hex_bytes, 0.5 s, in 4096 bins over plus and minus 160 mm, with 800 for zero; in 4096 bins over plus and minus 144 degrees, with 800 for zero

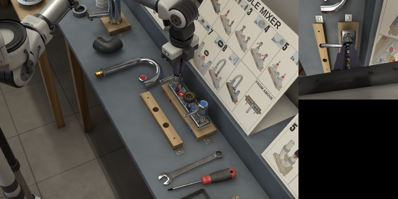R 94 980 932, -1 100 1, 76 0 65, 8. Base. Camera 1108, 0 77 64, 100 0 0

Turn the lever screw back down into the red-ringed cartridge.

8088038028037FEB8FFFF800800800
